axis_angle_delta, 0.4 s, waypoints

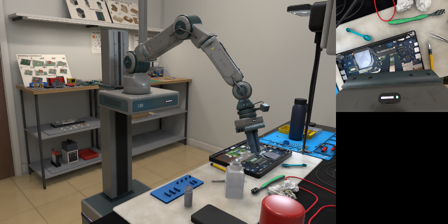R 743 22 64, 37 -6 -93, -19 -98 -1, 12. Base. Camera 1150 -848 409, -69 69 -23, 70 71 2

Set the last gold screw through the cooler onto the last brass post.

position: -2.5 -9.4 1.1; rotation: -0.04 -0.08 -1.00 25.7
base: 0.0 0.0 0.0
